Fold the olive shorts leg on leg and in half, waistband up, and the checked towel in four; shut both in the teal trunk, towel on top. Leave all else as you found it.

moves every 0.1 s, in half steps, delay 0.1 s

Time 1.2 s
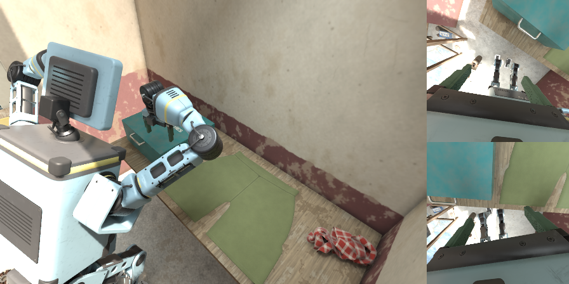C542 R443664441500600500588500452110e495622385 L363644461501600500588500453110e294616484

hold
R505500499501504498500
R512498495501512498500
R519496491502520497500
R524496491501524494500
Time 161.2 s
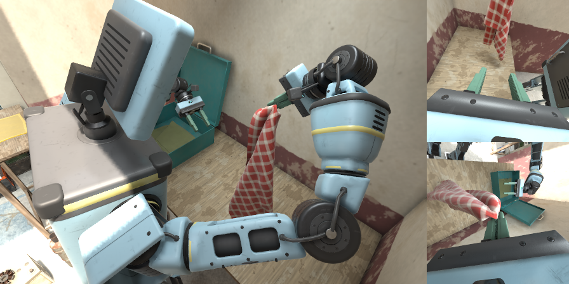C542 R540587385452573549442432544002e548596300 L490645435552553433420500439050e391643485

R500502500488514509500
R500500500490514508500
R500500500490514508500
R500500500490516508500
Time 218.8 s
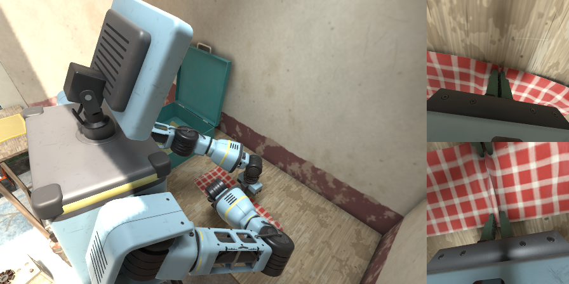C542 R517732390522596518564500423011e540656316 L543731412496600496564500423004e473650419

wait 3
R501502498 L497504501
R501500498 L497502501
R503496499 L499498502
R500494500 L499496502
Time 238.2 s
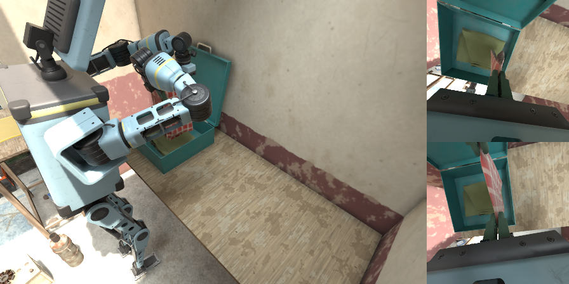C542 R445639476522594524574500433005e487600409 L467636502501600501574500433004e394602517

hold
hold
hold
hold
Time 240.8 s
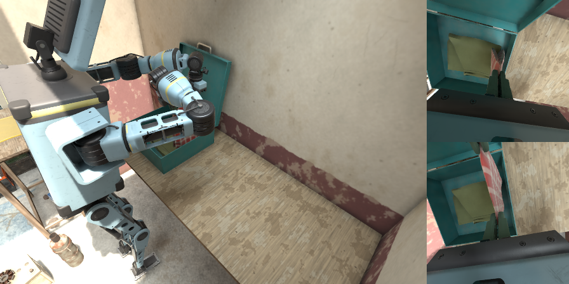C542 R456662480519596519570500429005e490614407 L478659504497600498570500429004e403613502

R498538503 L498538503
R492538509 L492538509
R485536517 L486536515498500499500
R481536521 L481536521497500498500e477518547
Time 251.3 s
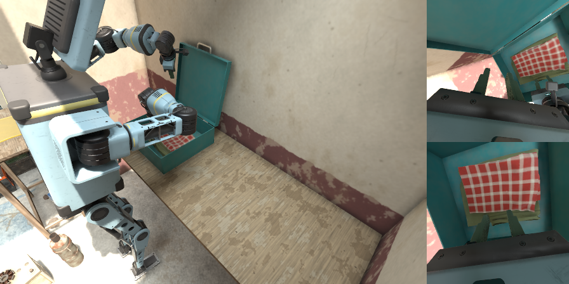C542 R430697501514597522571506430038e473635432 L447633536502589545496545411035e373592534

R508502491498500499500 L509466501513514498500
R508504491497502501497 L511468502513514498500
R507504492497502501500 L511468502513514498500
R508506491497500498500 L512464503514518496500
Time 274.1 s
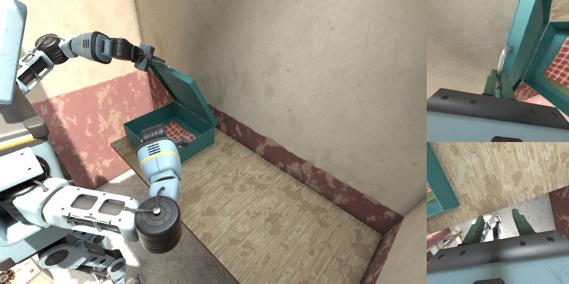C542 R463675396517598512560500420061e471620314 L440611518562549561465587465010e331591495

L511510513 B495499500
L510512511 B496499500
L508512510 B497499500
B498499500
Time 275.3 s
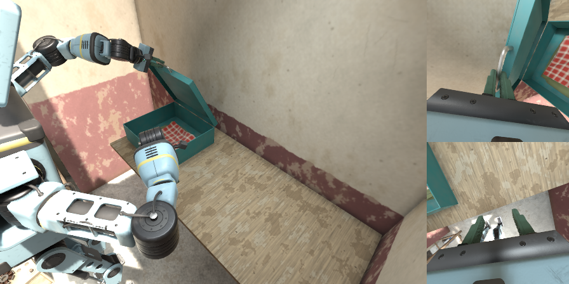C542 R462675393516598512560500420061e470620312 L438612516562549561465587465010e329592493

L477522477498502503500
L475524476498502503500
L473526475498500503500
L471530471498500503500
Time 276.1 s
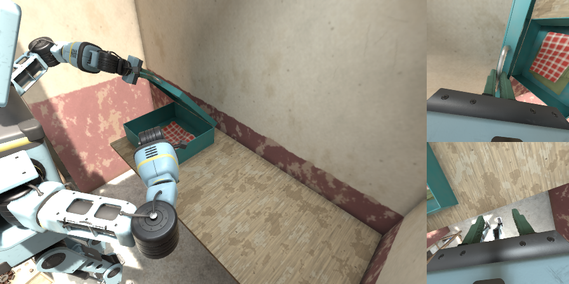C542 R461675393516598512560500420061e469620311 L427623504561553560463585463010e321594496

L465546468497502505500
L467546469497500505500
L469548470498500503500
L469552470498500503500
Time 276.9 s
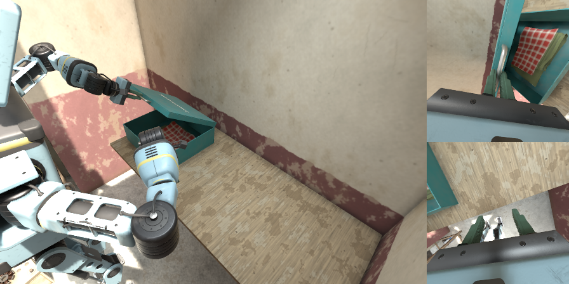C542 R462675393516598512560500420061e470620312 L413643491558558557459582459010e316601499

L477556477498500503500
L477560477497502505500
L478558478
L480558479498500503500
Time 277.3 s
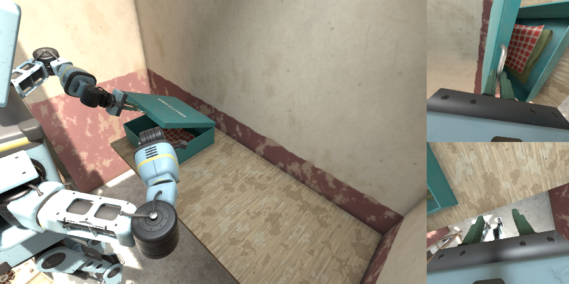C542 R462675393516598512560500420061e469620312 L407656485557560556458580457010e316607500

L482556483498500503500e509524501
L484554484498502503500
L486554485498502503500
L488552486498500503500
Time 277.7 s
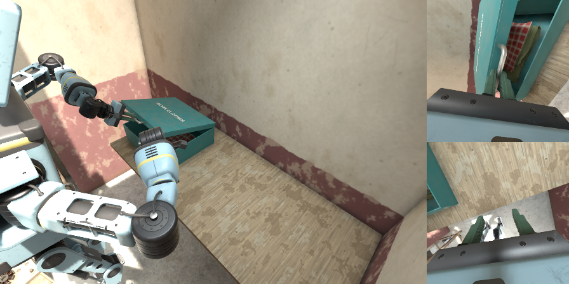C542 R462675393516598512560500420061e470620312 L404667482556562555457579456010e317614501

L489550487500500504500
L490548489500500504500
L492546490498502503500
L493542491498502503500e506516497
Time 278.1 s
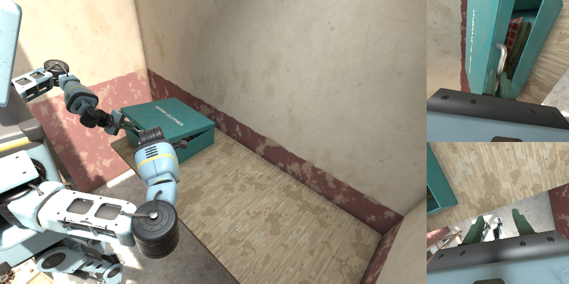C542 R462675394516598512560500420061e470620312 L401680479555564554455577455010e319621500

L495538492
L497532494500500504500
L497530494
L498524496499502502500
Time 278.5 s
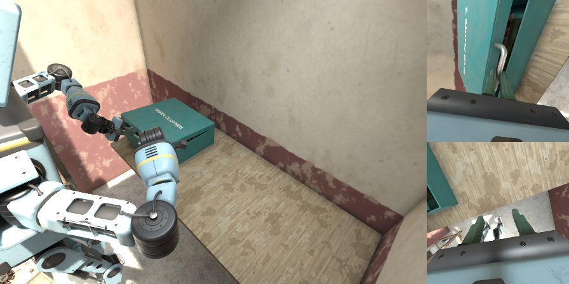C542 R462675393516598512560500420061e469620312 L400689478554565553454576454010e320625500

L499514497
hold
hold
L499504497
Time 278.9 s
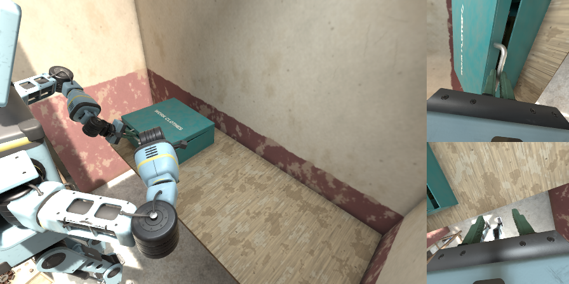C542 R462675393516598512560500420061e470620312 L399693478554566553454575453010e320628499

L499512497501502503500
L499516497
L499516497
L499514497501500503500
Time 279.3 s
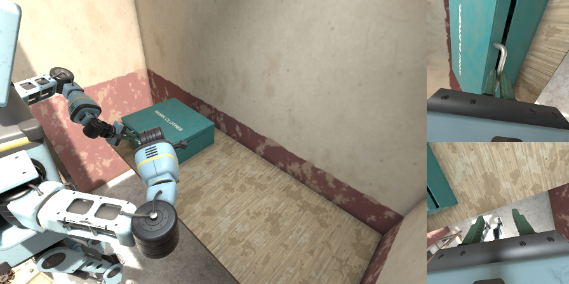C542 R462675393516598512560500420061e470620312 L399695478554566552453575453010e320629499

L499512497
L499510497
L499510497499502502500
L499508497
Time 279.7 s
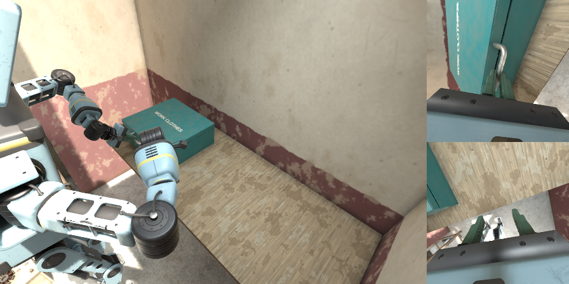C542 R462675393516598512560500420061e470620312 L399698478553566553453575453010e321631499

L499504497
L501504498
hold
L499504497
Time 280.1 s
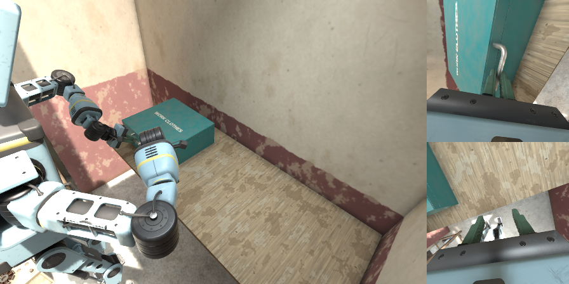C542 R462675393516598512560500420061e469620312 L399699478553567552453574452010e321632499

hold
hold
hold
L501504498501502503512
L501502498
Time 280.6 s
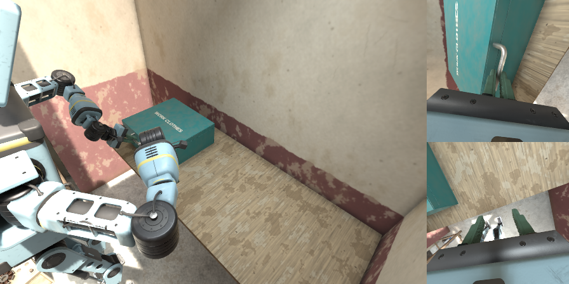C542 R462675393516598512560500420061e470620312 L399699478553567552453575453010e321632499

L501500498
L500496500
L493494496e502492501
L487490490e502490501
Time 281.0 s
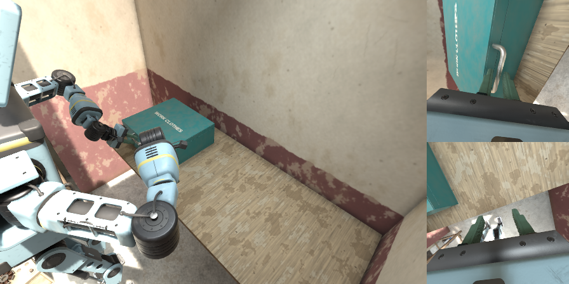C542 R462675393516598512560500420061e470620312 L399699477553567552452574453022e321632499

L487486487
L487484487500500500503
L487482487
L487480490
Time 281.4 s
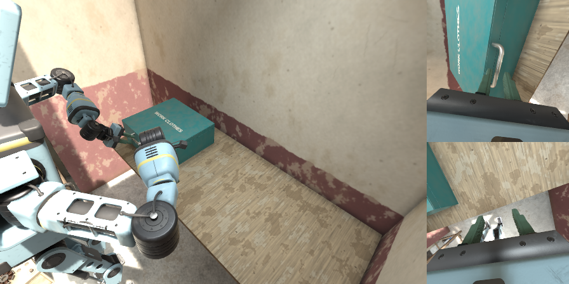C542 R462675393516598512560500420061e470620312 L396696474553567552452574453025e321630499

L487478490499498502500
L486476489498498503507
L486472489495496504500
L486470489493496508507
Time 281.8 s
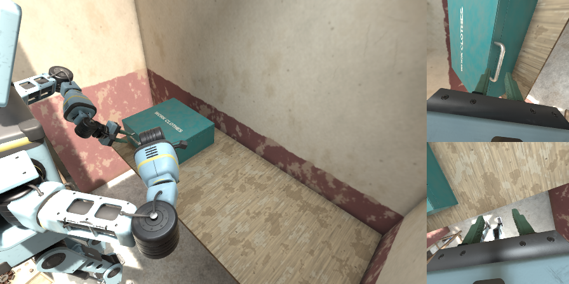C542 R462675393516598512560500420061e470620312 L393691472551569551451573452032e320628500

L485466491492494509500
L483464493489492510509
L485462494487492513500e496462502
L484458495485492514511e495458501
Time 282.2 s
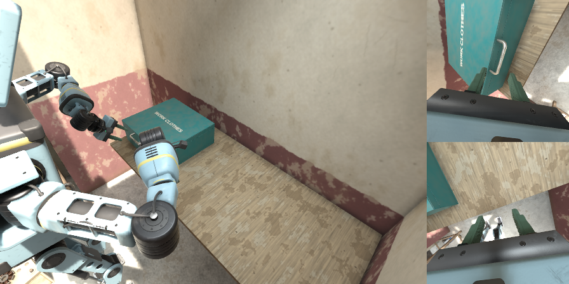C542 R462675393516598512560500420061e470620312 L390683470544576548449566444048e319623500

L482454494484490516500
L481454493481488517511
L482448494480488518500
L484452495481488517500
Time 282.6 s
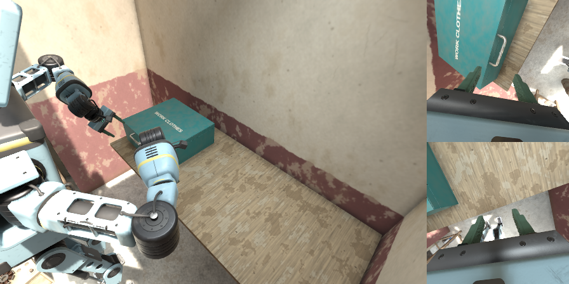C542 R462675393516598512560500420061e470620312 L386673468531586540447551432070e317614501

L490472497487494511500
L497492498495498504500
hold
L500500500
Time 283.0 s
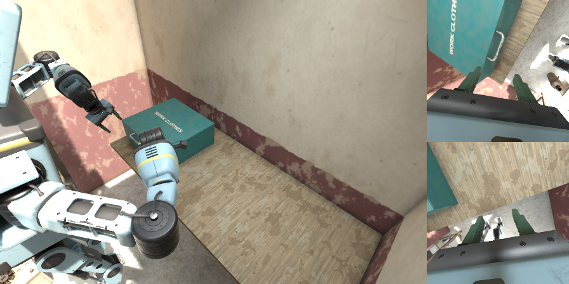C542 R462675393516598512560500420061e470620312 L384668467524591534447542426070e315610501

hold
hold
hold
L499500502
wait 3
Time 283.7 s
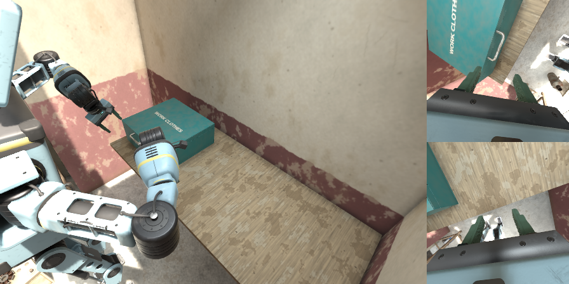C542 R462675393516598512560500420061e470620312 L384668467524591534447542426070e315610501

hold
hold
hold
hold
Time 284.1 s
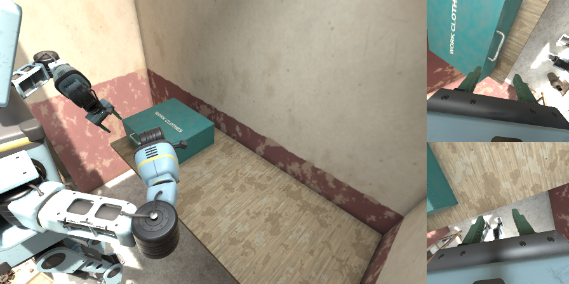C542 R462675393516598512560500420061e470620312 L384668467524591534447542426070e315610501

hold
hold
hold
hold
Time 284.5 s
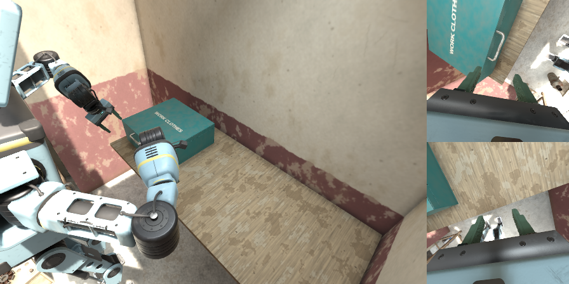C542 R462675393516598512560500420061e470620312 L384668467524591534447542426070e315610501

done
